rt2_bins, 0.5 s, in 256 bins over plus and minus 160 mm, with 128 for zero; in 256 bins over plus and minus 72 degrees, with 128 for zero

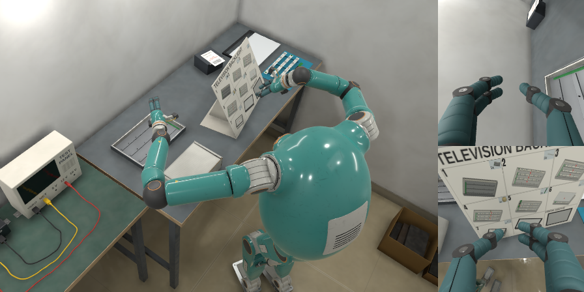R 495 -106 219, 60 29 -75, 43 -90 0, 23, tips 0 -21 145, 12 20 146, -12 20 146. L 629 339 193, 93 -32 -17, -24 -19 -95, 27, tips 0 23 145, 12 -22 147, -12 -22 147. Base. Camera -513 798 1386, 53 -38 -76, -49 -87 9

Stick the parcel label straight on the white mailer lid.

0 128 128 128 128 128 128 206 128 128 128 128 128 128 128 128 128 128 128 128 128 128 128 199 128 128 128 128 128 128 128 128 128 203 81 101
